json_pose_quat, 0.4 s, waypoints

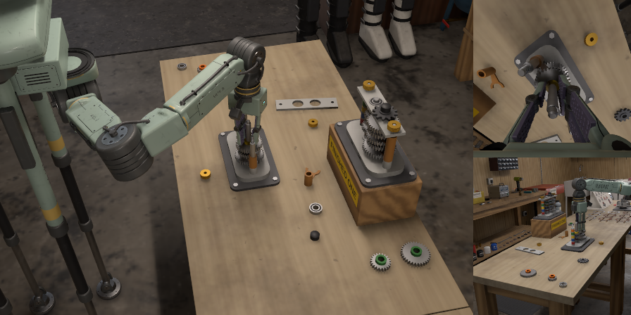R 642 -134 101, 0 0 -100, -81 58 0, 22. Base. Camera 438 -1233 1054, 11 73 -68, 98 -19 -4
{"arm": {"position": [0.642, -0.134, 0.101], "rotation": [0.000, -0.457, 0.889, 0.000], "gripper": 0.022}, "base": [0.000, 0.000, 0.000]}

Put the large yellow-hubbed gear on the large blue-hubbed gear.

{"arm": {"position": [0.641, -0.134, 0.097], "gripper": 0.012}}
